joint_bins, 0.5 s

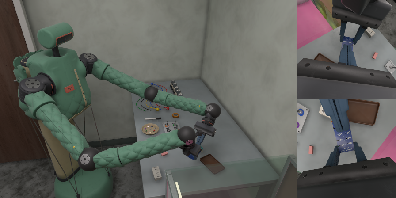R joints 62 15 -45 66 -118 92 -42, 1004 -46 121, 9 35 -93, 98 -22 1, 40. L joints 67 10 -41 49 -93 92 -74, 1022 5 166, -15 -69 -70, -98 22 0, 0. Torso joints 689. Camera 1194 -897 988, -40 76 -51, 89 45 -3

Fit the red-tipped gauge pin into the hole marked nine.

128 128 128 128 128 128 128 69 127 128 127 127 128 127 126 0 128
